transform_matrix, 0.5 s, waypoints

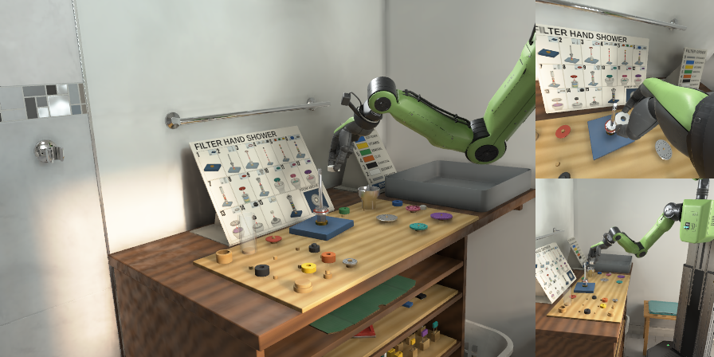R 529 -394 195, 36 9 -93, 22 -97 0, 14, tips 15 27 124, 16 68 125, 7 45 63, -10 43 56. Base. Camera 646 826 427, 5 -98 -21, -100 -4 -6
matrix: 0.904 0.223 0.365 0.529 0.206 -0.975 0.086 -0.394 0.375 -0.003 -0.927 0.195; gripper: 0.014; thumb: 0.015 0.027 0.124; index: 0.016 0.068 0.125; middle: 0.007 0.045 0.063; ring: -0.010 0.043 0.056
base: 0.000 0.000 0.000

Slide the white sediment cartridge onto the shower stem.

matrix: 0.919 0.125 0.375 0.536 0.116 -0.992 0.045 -0.426 0.378 0.002 -0.926 0.204; gripper: 0.000; thumb: 0.016 0.041 0.121; index: 0.017 0.054 0.122
